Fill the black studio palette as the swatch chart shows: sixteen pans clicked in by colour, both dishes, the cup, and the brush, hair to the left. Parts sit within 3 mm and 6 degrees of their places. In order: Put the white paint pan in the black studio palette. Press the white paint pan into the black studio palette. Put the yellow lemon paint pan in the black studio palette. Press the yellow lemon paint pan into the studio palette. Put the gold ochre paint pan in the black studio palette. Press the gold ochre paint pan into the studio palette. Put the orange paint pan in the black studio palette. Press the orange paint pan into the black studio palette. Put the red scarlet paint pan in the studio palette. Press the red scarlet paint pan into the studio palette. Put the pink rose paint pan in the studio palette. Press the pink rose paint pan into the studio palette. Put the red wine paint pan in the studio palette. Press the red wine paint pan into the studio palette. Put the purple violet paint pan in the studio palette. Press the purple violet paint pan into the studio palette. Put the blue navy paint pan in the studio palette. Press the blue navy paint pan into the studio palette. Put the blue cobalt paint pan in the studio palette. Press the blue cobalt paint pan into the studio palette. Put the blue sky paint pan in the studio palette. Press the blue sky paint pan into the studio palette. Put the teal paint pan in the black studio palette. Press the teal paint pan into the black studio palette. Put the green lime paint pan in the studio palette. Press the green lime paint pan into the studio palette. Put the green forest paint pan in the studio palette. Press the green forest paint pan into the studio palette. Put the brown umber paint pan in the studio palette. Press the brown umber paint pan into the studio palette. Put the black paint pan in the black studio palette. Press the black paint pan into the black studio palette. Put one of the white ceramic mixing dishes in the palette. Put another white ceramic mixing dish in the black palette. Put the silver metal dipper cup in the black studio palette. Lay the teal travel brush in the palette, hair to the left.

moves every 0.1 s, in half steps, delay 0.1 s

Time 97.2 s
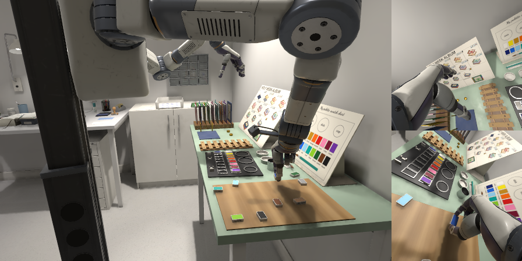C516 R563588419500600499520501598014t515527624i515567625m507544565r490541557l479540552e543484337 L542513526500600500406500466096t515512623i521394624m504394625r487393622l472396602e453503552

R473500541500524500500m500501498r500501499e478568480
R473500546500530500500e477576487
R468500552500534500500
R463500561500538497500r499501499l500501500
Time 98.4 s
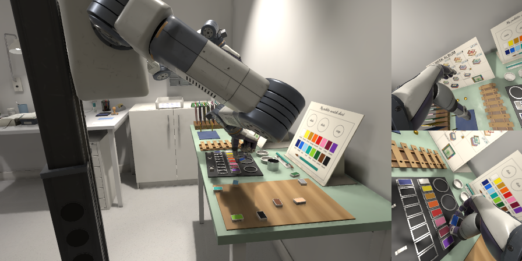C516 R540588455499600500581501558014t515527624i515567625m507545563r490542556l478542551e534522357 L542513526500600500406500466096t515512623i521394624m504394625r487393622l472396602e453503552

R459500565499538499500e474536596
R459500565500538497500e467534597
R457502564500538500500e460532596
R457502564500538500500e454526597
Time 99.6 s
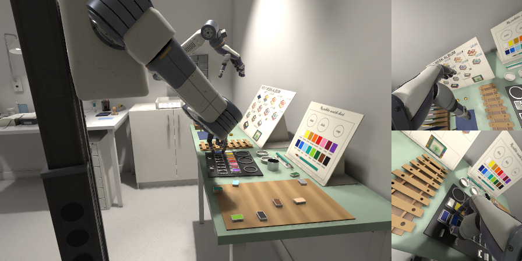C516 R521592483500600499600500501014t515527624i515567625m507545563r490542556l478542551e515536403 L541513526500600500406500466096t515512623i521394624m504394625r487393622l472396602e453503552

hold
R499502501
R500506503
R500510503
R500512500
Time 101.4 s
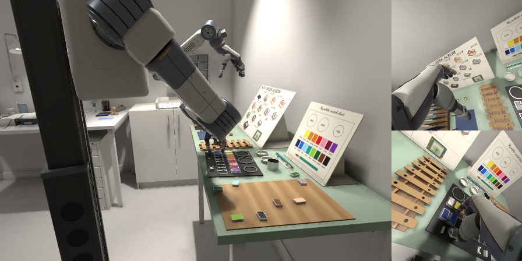C516 R518590484500600500600500501025t515519624i515575626m507543569r490540561l478541554e514537403 L542513526500600500406500466096t515512623i521394624m504394625r487393622l472396602e453503552

R486514501m500501503r500500502l501498503
R494518500r500500502l501500504e496500504
R499520499r500500502l500500502
R499524499r500500502l500500501
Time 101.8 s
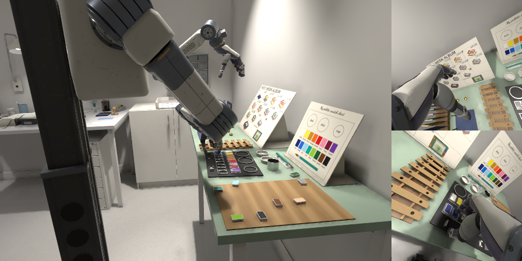C516 R515592483501600500600499500026t515519624i515576625m507543574r490540564l479538558e512537403 L541513526500600500406500466096t515512623i521394624m504394625r487393622l472396602e453503552

R499524499i501499500r500500502
hold
hold
Ri501499501
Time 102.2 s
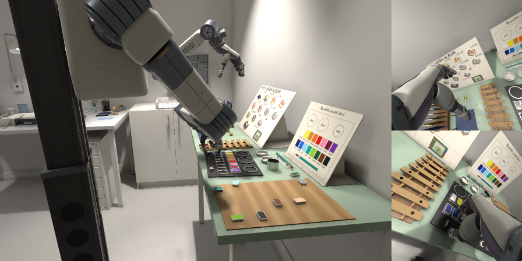C516 R515592484503600501600497500025t515519624i514575624m507543574r490540566l478539559e512537404 L541512525500600500406500466096t515512623i521394624m504394625r487393622l472396602e453503552

R499520499
R499504499i502499502
R498488496
R502476489497490506500
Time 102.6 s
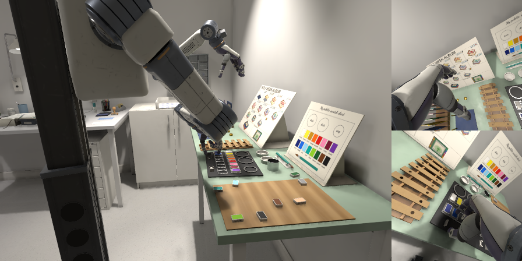C516 R514592483502600500600498501026t515519624i515575626m507543574r490540566l478538559e512537404 L541513526500600500406500466096t515512623i521394624m504394625r487393622l472396602e453503552

R508472477499480504500
R512478454500470503500i499500499
R515488440500464500500i499501499e554484422
R517496434500462500500e555478412
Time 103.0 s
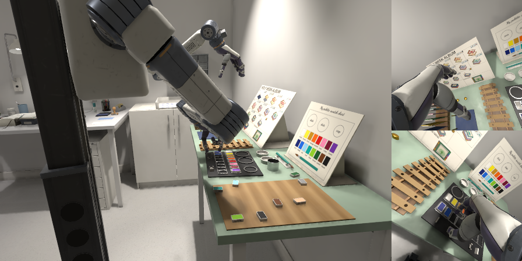C516 R516587476500600499599500517025t515519624i516574626m507543574r490540566l478538559e518536396 L541513526500600500406500466096t515512623i521394624m504394625r487393622l472396602e453503552

R519500433500460500500e550476408
R517500431499460501500e543472404
R517500431499460501500e539468405
R517500434501460501500e533462405
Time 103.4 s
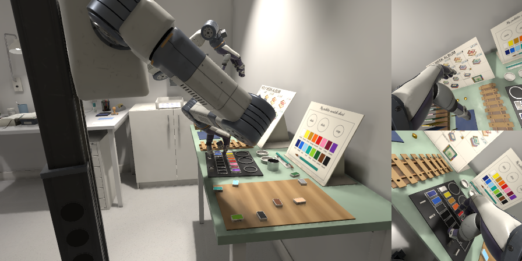C516 R520586462500600499590500544025t515519624i515575625m507543574r490540566l478538559e528531377 L542513526500600500406500466096t515512623i521394624m504394625r487393622l472396602e453503552

R517500434501460501500e528458406
R517500434500462500500e521454407
R517500431500462500500e516450409
R517500431501460501500
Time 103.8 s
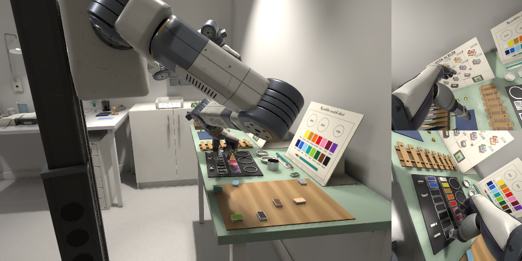C516 R523587448501600499573500568025t515519624i515575625m507543574r490540566l478538559e534523357 L542513526500600500406500466096t515512623i521394624m504394625r487393622l472396602e453503552

R519500433500460503500
R519500433499460501500
R517502434500462500500
R517506434500462500500e498438438
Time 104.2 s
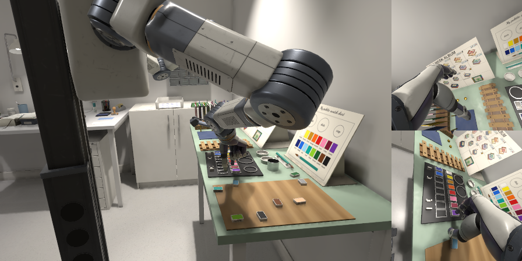C516 R527586434500600499550500586025t515519624i515575625m507543574r490540566l478538559e536511339 L541513526500600500406500466096t515512623i521394624m504394625r487393622l472396602e453504552

R515512437501462501500
R514522453500466503500
R509530473499474501500
R504520490500486500500
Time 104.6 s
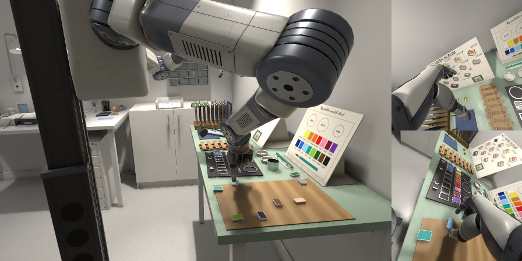C516 R530590423500600500527500596025t515519624i515575625m507543574r490540566l478538559e535500329 L541513526500600500406500466096t515512623i521394624m504394625r487393622l472396602e453503552

R500508497
hold
hold
R500514500499498501500t500503500i500498500
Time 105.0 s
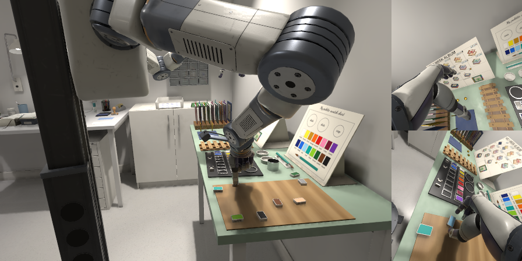C516 R530592422500600500523500597025t515519624i515575625m507543574r490540566l478538559e535499329 L541513526500600500406500466096t515512623i521394624m504394625r487393622l472396602e453503552

R500526500t500507499i500493499m500500498r500500498l501501499
R500522500t500502500i500498500m499500500r501500500l500501500
Rt500506499i500494499m500500499r500500499l500501499
Rt500498500i500501500m500500501r500500501l500500501
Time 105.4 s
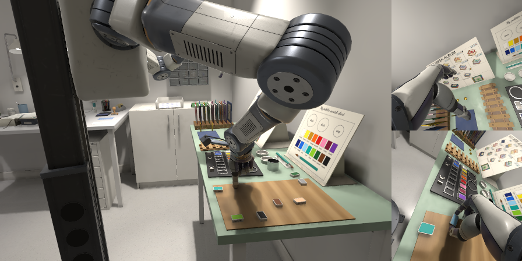C516 R530595422499600500522501598019t515523624i515571625m506543573r490540565l479539559e536501330 L542513526500600500406500466096t515512623i521394624m504394625r487393622l472396602e453503552

Rm500500501
Ri500502501
Rt500504501i500496501
Rt500501500i500499500
Rt500507499i500494499m500500498r500500498l500500499
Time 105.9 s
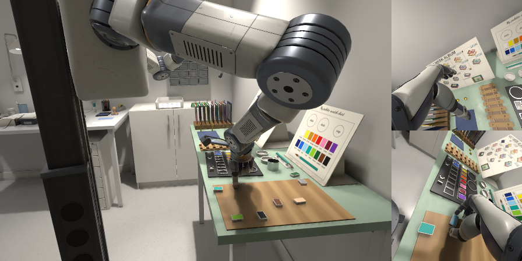C516 R530595422499600499522501598020t515522624i515571626m506543574r490540566l479539560e535501330 L541513526500600500406500466096t515512623i521394624m504394625r487393622l472396602e453503552

Rt501511498i501491498m500500497r500500497l501500497
Rm500500497
Rm500500497r500500497l501501497
R500498500m500500497r500500497l501500498
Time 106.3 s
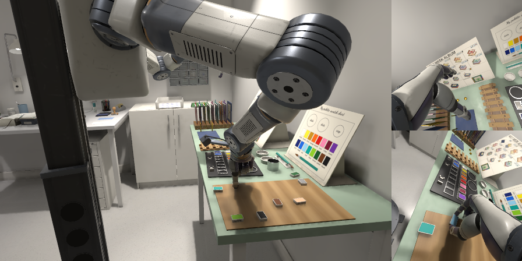C516 R530595422499600499522501598014t515526624i516567625m506543572r490540563l479539557e536501330 L541513526500600500406500466096t515512623i521394624m504394625r487393622l472396602e453503552

R499484501500506500500m500500497l500500498
R499472507500512500500m500500497r500500497l500500498
R497468521500522500500
R493472540500532500500m500500497r500501497l500501498
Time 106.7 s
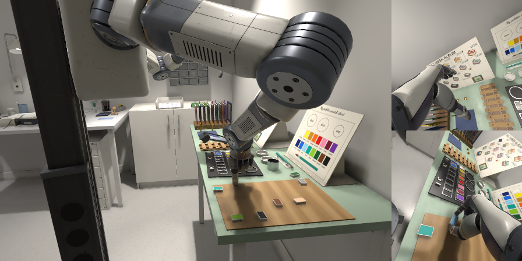C516 R530592422499600499526501597014t515527624i516567625m506543568r490540560l479540555e535501329 L542513526500600500406500466096t515512623i521394624m504394625r487393622l472396602e453503552

R491482551500536500500
R492490555499536499500m500500497l500501498e505546548
R491496557499538499500m500501498r499501498e505548559
R491498557501538499500e501550564
